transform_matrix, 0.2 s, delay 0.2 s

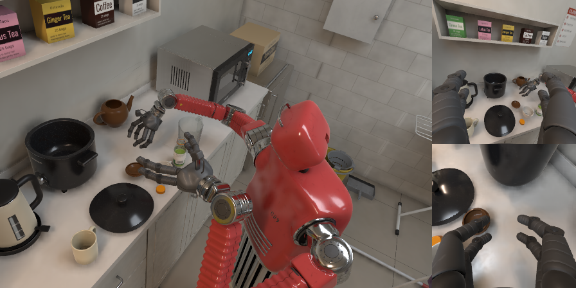R 448 -556 120, 57 16 -81, 27 -96 0, 47, tips 18 -32 147, 18 31 147, -18 31 147, -18 -32 147. L 424 -57 502, 46 -89 -7, -88 -46 7, 126, tips 18 74 147, 18 -74 147, -18 -74 147, -18 74 147. Camera 564 553 1080, -31 -70 -64, -95 28 16
right matrix: 0.777 0.268 0.569 0.448 0.218 -0.963 0.155 -0.556 0.590 0.003 -0.807 0.120; gripper: 0.047; thumb: 0.018 -0.032 0.147; index: 0.018 0.031 0.147; middle: -0.018 0.031 0.147; ring: -0.018 -0.032 0.147
left matrix: 0.098 -0.883 0.459 0.424 -0.033 -0.464 -0.885 -0.057 0.995 0.072 -0.074 0.502; gripper: 0.126; thumb: 0.018 0.074 0.147; index: 0.018 -0.074 0.147; middle: -0.018 -0.074 0.147; ring: -0.018 0.074 0.147

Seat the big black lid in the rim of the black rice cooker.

right matrix: 0.800 0.132 0.585 0.456 0.108 -0.991 0.076 -0.533 0.590 0.002 -0.808 0.119; gripper: 0.037; thumb: 0.018 -0.027 0.147; index: 0.018 0.026 0.147; middle: -0.018 0.026 0.147; ring: -0.018 -0.027 0.147
left matrix: 0.098 -0.883 0.459 0.423 -0.033 -0.464 -0.885 -0.056 0.995 0.072 -0.074 0.502
